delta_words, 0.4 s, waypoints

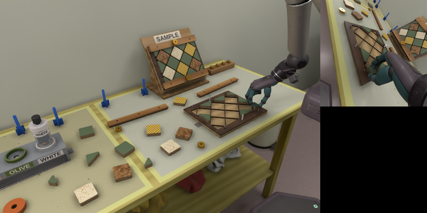R 398 569 894, -3 100 0, -98 -3 20, 18, tips 15 30 124, 23 63 125, 6 63 125, -10 42 56, -22 42 51. Base. Camera 610, -2 53 84, 100 4 0

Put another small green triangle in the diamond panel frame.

R right 3 down 6 tipaway 2 tipleft 10 close 15t500511497i500495498m500495498r500500500l501499501
